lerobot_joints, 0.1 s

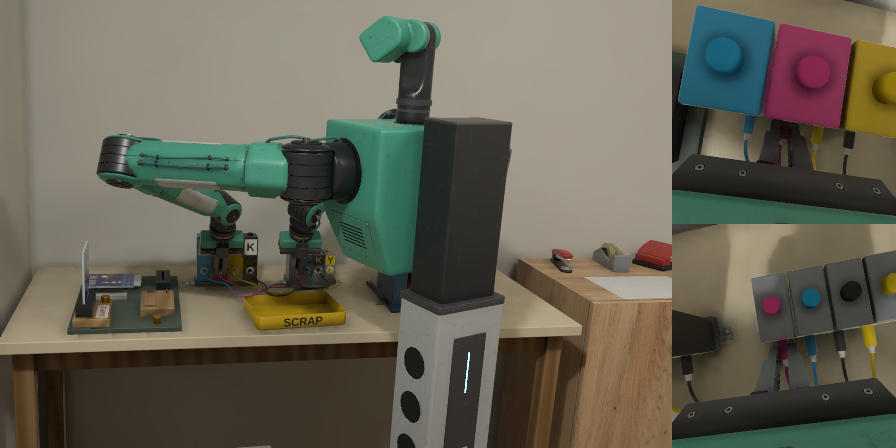R joints 97 7 -123 108 -116 72 -50, 511 -4 54, 39 -15 -91, -34 -94 1, 10. L joints 89 46 -115 111 57 -51 59, 587 192 54, 39 -15 -91, -35 -94 1, 10. Torso joints 648. Base. Camera -1182 1020 637, 81 -55 -22, -55 -83 6
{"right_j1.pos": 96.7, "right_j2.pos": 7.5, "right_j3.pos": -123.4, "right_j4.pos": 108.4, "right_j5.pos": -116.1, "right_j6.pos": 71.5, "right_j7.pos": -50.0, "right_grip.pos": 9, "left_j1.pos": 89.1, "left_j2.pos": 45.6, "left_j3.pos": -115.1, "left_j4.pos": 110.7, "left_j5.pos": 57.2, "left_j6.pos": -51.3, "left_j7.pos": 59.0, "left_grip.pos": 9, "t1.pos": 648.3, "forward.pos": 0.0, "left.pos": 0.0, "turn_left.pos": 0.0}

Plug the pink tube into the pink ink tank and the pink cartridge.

{"right_j1.pos": 96.8, "right_j2.pos": 7.8, "right_j3.pos": -123.9, "right_j4.pos": 107.8, "right_j5.pos": -117.4, "right_j6.pos": 71.7, "right_j7.pos": -49.7, "right_grip.pos": 0, "left_j1.pos": 88.7, "left_j2.pos": 45.3, "left_j3.pos": -114.6, "left_j4.pos": 110.0, "left_j5.pos": 55.9, "left_j6.pos": -50.4, "left_j7.pos": 59.5, "left_grip.pos": 0, "t1.pos": 648.3, "forward.pos": -0.1, "left.pos": 0.1, "turn_left.pos": 0.0}
